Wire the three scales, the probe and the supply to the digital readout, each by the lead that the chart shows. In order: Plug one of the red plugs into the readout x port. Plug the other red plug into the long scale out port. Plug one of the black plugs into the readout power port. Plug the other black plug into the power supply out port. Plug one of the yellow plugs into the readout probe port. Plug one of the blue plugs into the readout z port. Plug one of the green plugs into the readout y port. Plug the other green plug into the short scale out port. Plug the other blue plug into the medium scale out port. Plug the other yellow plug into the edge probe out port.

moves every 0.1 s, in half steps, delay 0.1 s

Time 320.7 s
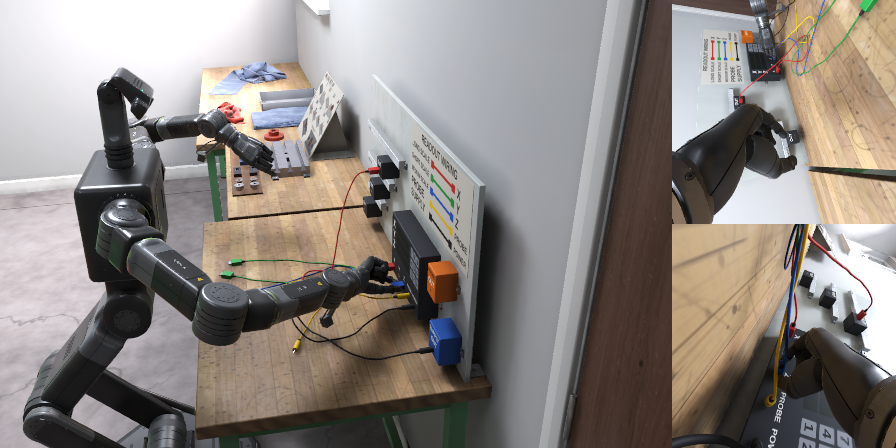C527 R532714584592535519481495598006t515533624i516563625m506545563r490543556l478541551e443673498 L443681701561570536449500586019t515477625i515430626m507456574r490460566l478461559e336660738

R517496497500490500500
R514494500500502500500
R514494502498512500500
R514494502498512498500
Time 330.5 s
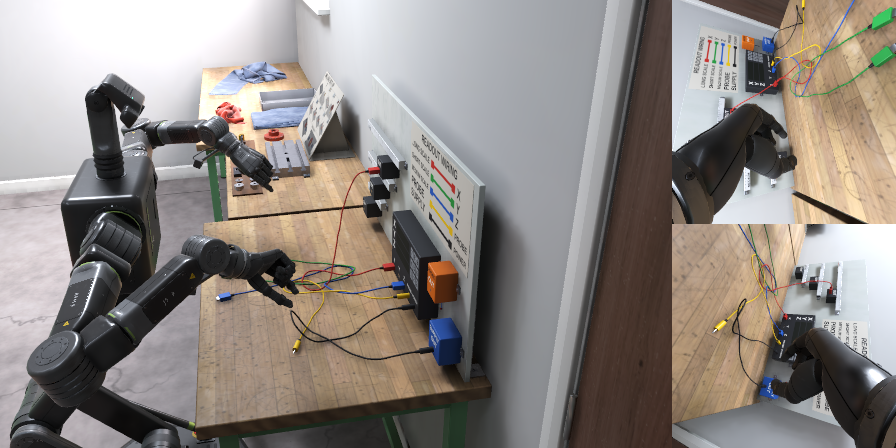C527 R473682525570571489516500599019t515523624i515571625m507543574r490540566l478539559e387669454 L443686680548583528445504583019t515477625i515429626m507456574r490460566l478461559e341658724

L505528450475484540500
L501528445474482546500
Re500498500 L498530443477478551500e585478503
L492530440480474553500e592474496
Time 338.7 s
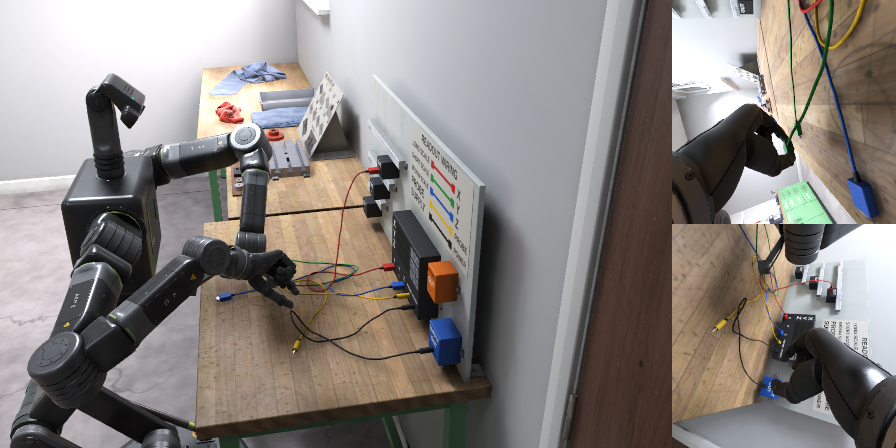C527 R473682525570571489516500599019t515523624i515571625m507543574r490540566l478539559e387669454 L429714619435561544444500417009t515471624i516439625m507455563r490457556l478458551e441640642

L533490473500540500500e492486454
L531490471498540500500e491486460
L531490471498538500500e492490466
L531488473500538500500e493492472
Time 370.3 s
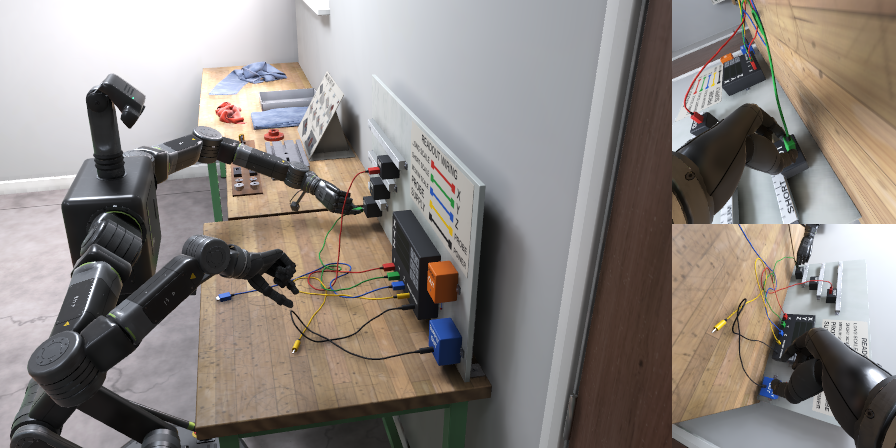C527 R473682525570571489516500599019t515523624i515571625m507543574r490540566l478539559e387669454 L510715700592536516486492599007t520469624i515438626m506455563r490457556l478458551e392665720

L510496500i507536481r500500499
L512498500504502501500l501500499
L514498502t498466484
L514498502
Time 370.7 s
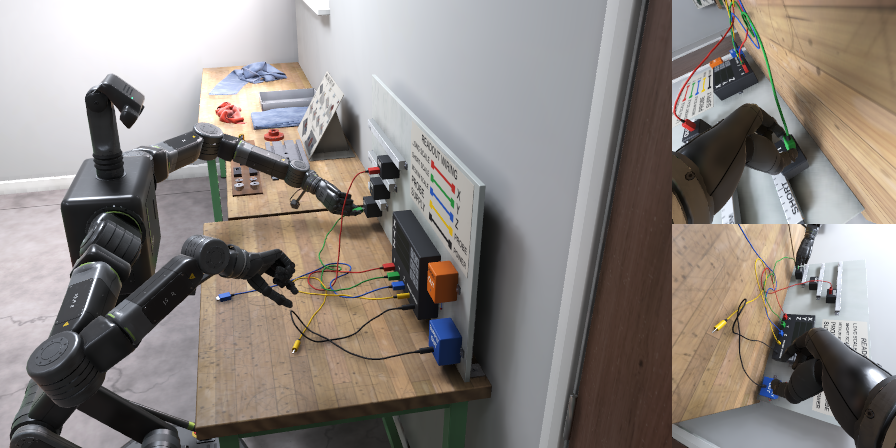C527 R473682525570571489516500599019t515523624i515571625m507543574r490540566l478539559e387669454 L510715700591536519486485598006t521468624i516438626m506455563r490457556l478458551e393662720

hold
hold
L516496503
L518496503502502500500t496466484i507537480m500500499
L520494503
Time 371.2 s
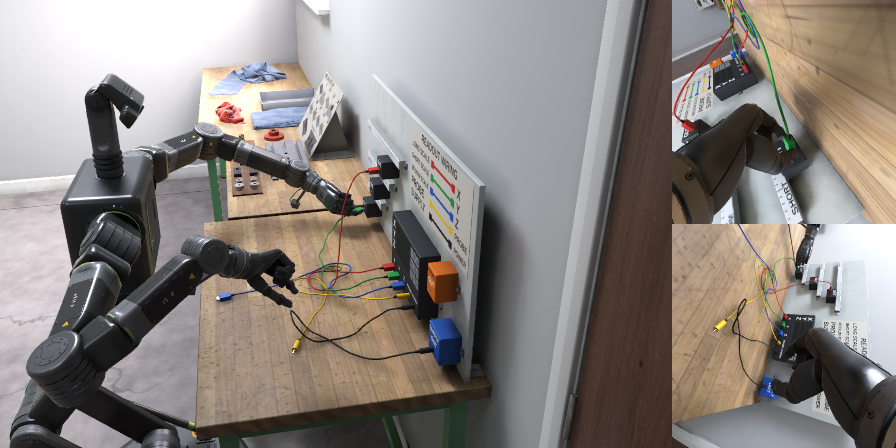C527 R473682525570571489516500599019t515523624i515571625m507543574r490540566l478539559e387669454 L510715700591536518486485598006t521467624i516438626m506455563r490457556l478458551e393662719

hold
L520496501502494498500t499466484
L520498500502488498500
L520498501
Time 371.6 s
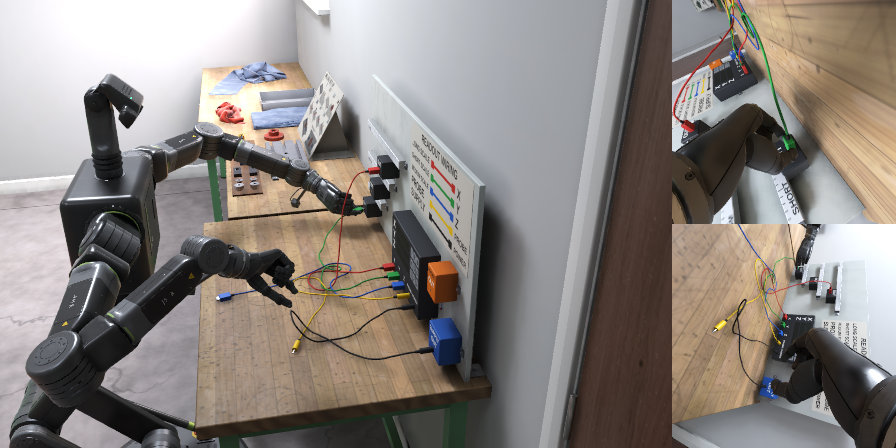C527 R472682525570571489516500599019t515523624i515571625m507543574r490540566l478539559e387669454 L510715700591536519486484598006t521467623i515438626m506455562r490457556l478458551e394662719

L517500505500502498500
L517498509500514498500
L516498513500520500500
L516494513500518500500
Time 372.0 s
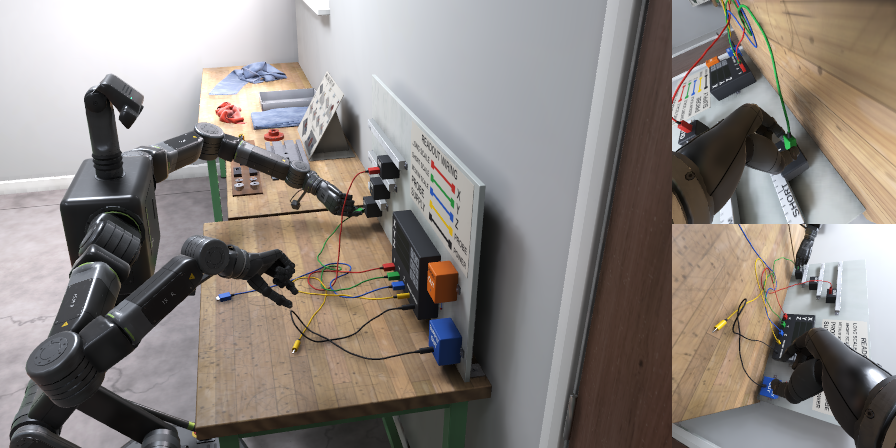C527 R473682525570571489516500599019t515523624i515571625m507543574r490540566l478539559e387669454 L511715700591536519486484598005t524466623i515438626m506455562r490457556l478458551e394662719

L517492509500512500500
L517492505500498498500
L518492501500488498500
L518492501500488498500
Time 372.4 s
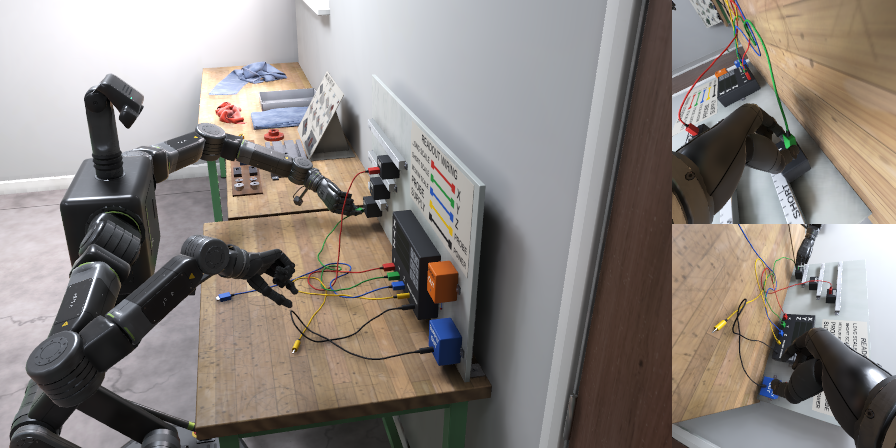C527 R473682525570571489516500599019t515523624i515571625m507543574r490540566l478539559e387669454 L511715700592536512494484598004t525464623i515436626m506455562r490457556l478458551e395662718

L518494503500490500500
L515500505
L515502507500498498500
hold
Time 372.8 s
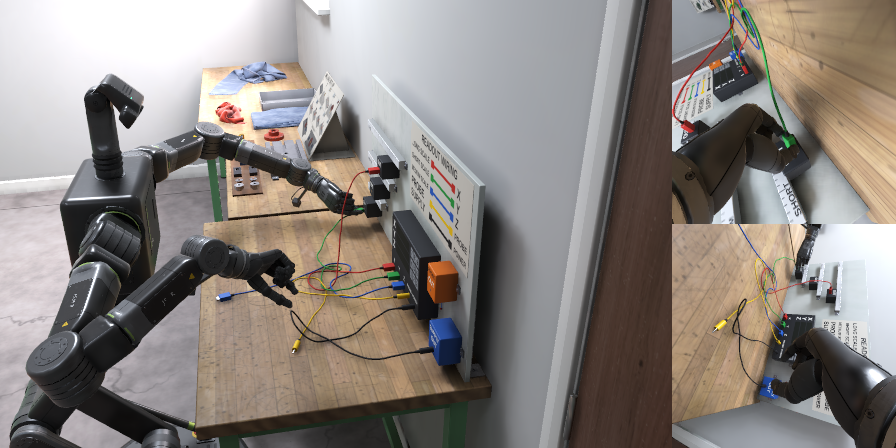C527 R473682525570571489516500599019t515523624i515571625m507543574r490540566l478539559e387669454 L511714700591536518487484598003t525464622i515436626m506455562r490457556l478458551e395662719

hold
L515498507500500500500
hold
hold
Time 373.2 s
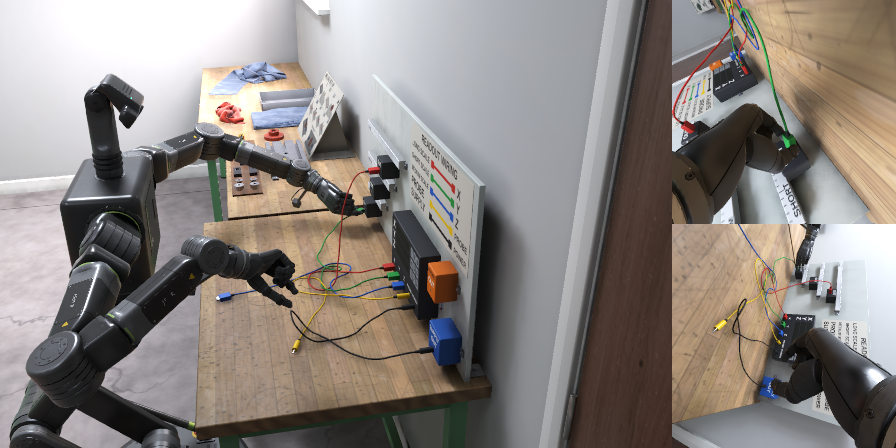C527 R473682525570571489516500599019t515523624i515571625m507543574r490540566l478539559e387669454 L511715700592536517488484598003t525464622i515436626m506455562r490457556l478458551e395662719

L519498507510510500500
L521496508520516501500
L521494506518506503500
L520496503508492501500
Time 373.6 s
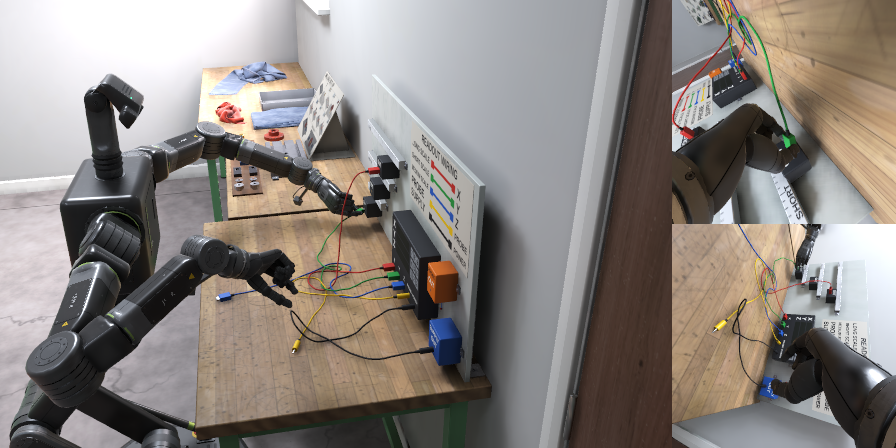C527 R473682525570571489516500599019t515523624i515571625m507543574r490540566l478539559e387669454 L511715700592536514494478597002t527463622i515435626m506455562r490457556l478458551e396661718

Lt493472486
L517500507500502498500
L519500509500514498500
L518500511500522498500
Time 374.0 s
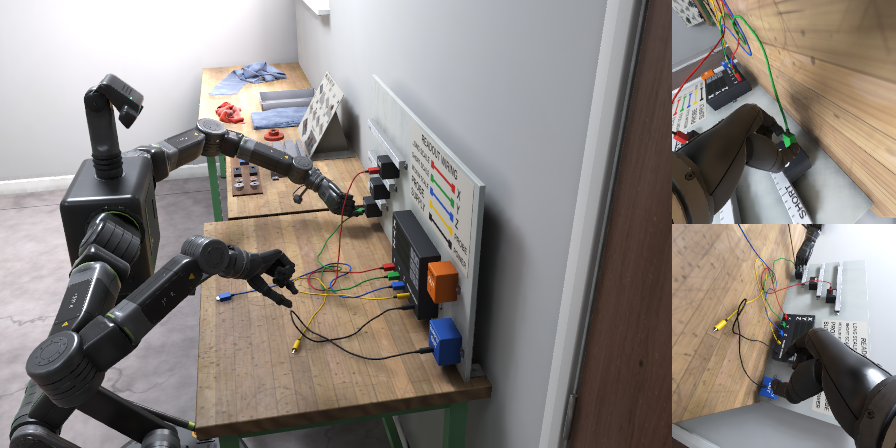C527 R473682525570571489516500599019t515523624i515571625m507543574r490540566l478539559e387669454 L511715700592536517492474596002t527462622i515435626m506455562r490457556l478458551e397659718

L516496511500520500500
L511492506500512500500
L506488501500498500500
L507486497500488498500
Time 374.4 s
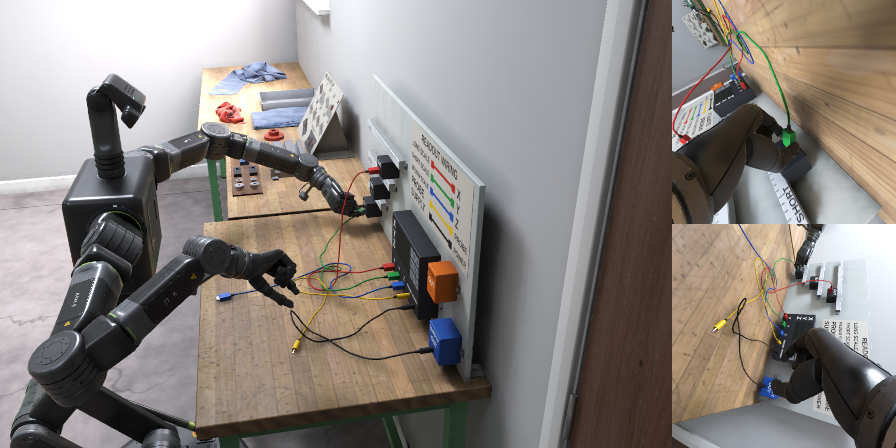C527 R473682525570571488516500599019t515523624i515571625m507543574r490540566l478539559e387669454 L513715701593536505505475597001t528461621i515435626m506455562r490457556l478458551e399661717

L507490497500486498500
L506492499500490498500
L508494501
L508496501
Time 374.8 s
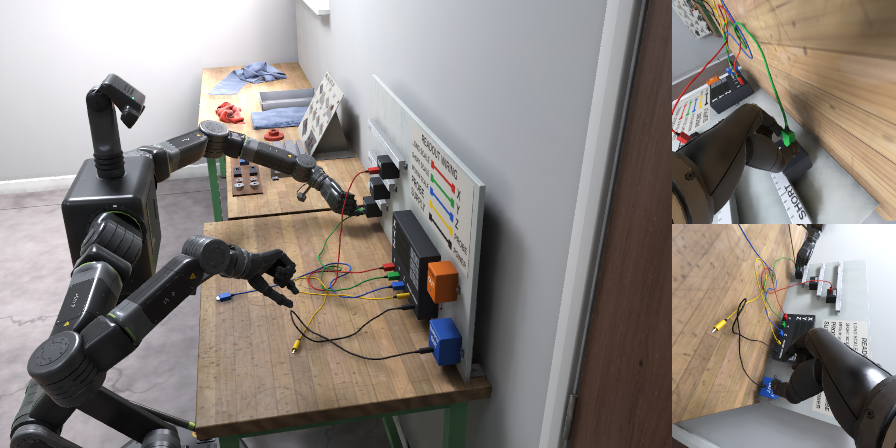C527 R473682525570571489516500599019t515523624i515571625m507543574r490540566l478539559e387669454 L513714701592536512498474597001t529461621i515435626m506455562r490457556l478458551e398660717

hold
hold
L504498501490496500500
L502500500482490499500
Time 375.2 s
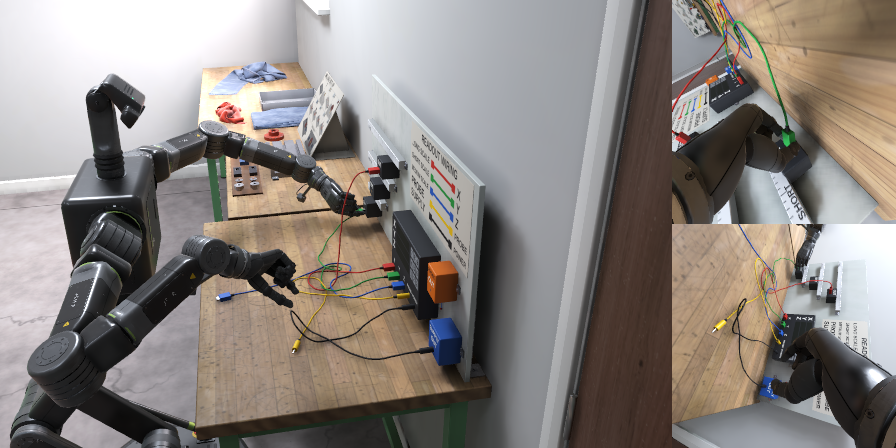C527 R473682525570571489516500599019t515523624i515571625m507543574r490540566l478539559e387669454 L513715700593536512497474597001t529461621i515435626m506455562r490457556l478458551e398660717

L502500500480490499500
L500500500484492499500t494479491i506531487
Lt498493498i502511497
Lt501500500i500499500
